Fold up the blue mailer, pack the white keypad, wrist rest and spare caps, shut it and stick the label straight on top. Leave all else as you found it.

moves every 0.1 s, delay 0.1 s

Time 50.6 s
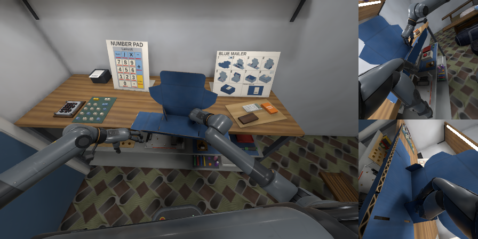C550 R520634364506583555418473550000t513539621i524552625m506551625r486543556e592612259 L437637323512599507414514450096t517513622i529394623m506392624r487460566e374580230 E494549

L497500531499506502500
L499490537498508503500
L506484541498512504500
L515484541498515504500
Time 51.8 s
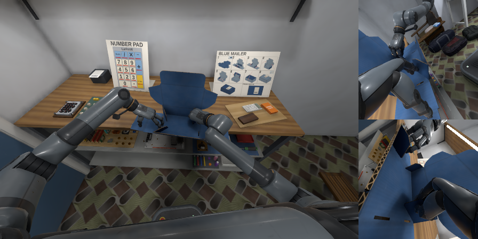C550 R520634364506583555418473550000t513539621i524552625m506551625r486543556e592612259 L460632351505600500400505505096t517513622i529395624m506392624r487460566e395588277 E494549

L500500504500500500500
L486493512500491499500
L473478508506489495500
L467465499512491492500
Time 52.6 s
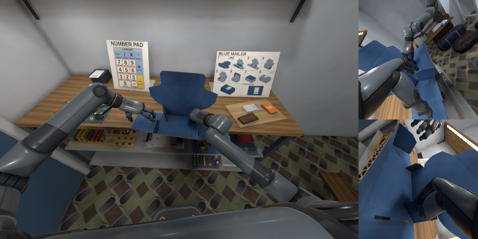C549 R520634365506583555418473550000t513539621i524552625m506551625r486543556e592612259 L449616350514597517401515498096t517513622i529394623m506393624r487460566e384584265 E494549

hold
hold
hold
hold
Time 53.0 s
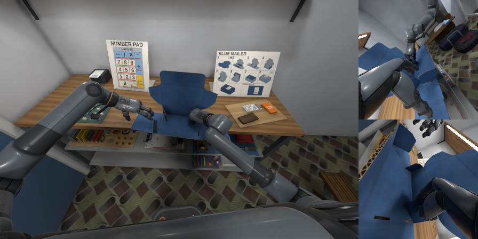C550 R520634364506583555418473550000t513539621i524552625m506551625r486543556e592612259 L448614350515597518401516497096t517513622i529394623m506393624r487460566e383583264 E494549

L500502503
L500502505
hold
hold
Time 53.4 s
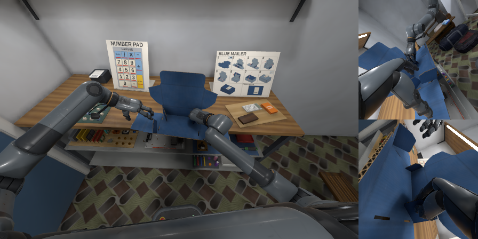C550 R520634364506583555418472550000t513539621i524552625m506551625r486543556e592612259 L448614350515597518401516497096t517513622i529394623m506393624r487460566e383583265 E494549

hold
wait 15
L495501511498491500500
L490501521496482501500
L487501527494476502500
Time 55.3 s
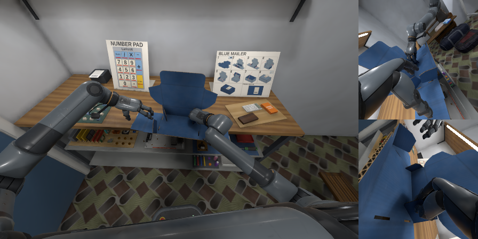C550 R520634364506583555418472550000t513539621i524552625m506551625r486543556e592612259 L447614352514597517402516492096t517513622i529394623m506393624r487460566e383583265 E494549

L486501530493472502500
L488501529494471502500
L491501527494471502500
L495502525493470502500
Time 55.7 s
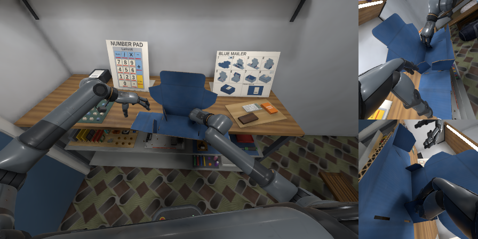C550 R520634364506583555418472550000t513539621i524552625m506551625r486543556e592612259 L442614363505599511412510453096t517513622i529394623m506393624r487460566e384581268 E494549

L497503524493470502500
L500504521494471502500
L504504518494471502500
L507505515493470502500
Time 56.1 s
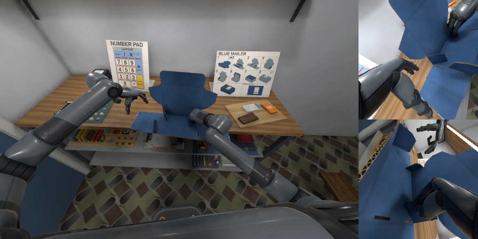C550 R520634364506583555418473550000t513539621i524552625m506551625r486543556e592612259 L440615372500600501441501419096t517513622i529394623m506393624r487460566e388581273 E494549

L509507513494472502500
L509521512495478502500
L507535511497486501500
L504542509499493501500
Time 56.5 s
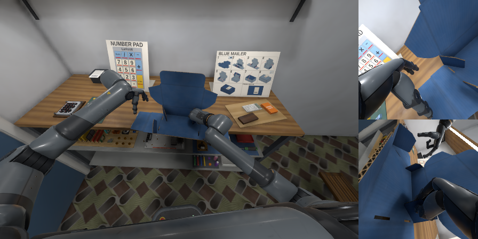C550 R519634364506583555418472550000t513539621i524552625m506551625r486543556e592612259 L443619377498600491477491403096t517513622i529394623m506393624r487460566e395584280 E494549

L502543506
L501535503
L500524501
L499516500
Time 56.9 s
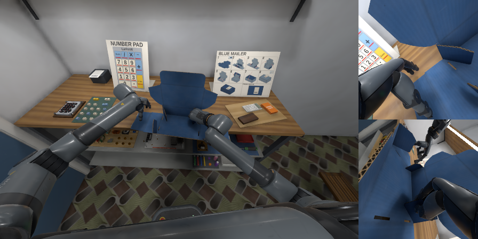C550 R520634364506583555418472550000t513539621i524552625m506551625r486543556e592612259 L444636379498599490483490402096t517513622i529394623m506393624r487460566e399590280 E494549

L499513497
L498508492
L497505488m500501500
L496504486e489499489
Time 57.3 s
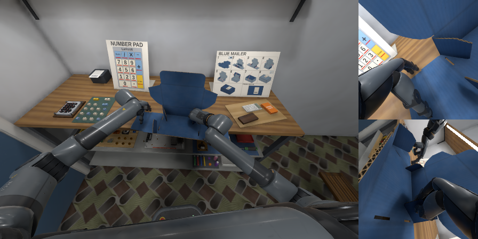C550 R519634364505583555418472550000t513539621i524552625m506551625r486543556e592612259 L444640377498600491483491402096t517513622i529394623m506391624r487460566e399592278 E494549

L495504486i500501501m500504501
L495503486
L495501488i500501501m500506502
L497492496m500506502
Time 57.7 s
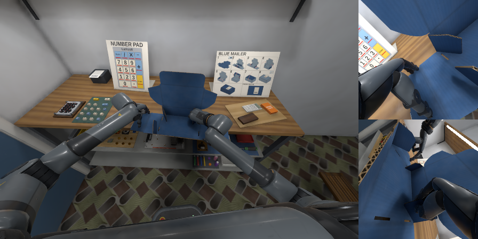C550 R519634364505583555418472550000t513539621i524552625m506551625r486543556e592612259 L442640371498600492483492402096t517513622i529394623m506390624r487460566e394592273 E494549

L499480503498499500500
L501468504
L501461498i500498499m500499499
L499459491m500498499
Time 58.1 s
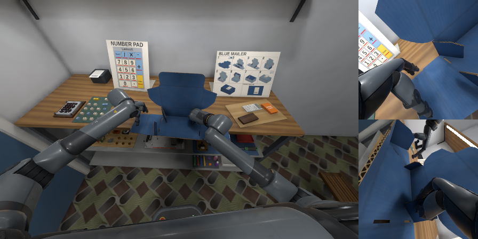C550 R519634364505583555418472550000t513539621i524552625m506551625r486543556e592612259 L442632369498600490484490402096t517513622i529396624m506395625r487460566e392589273 E494549

L499464486
L499480491
L500495498m500499500
hold
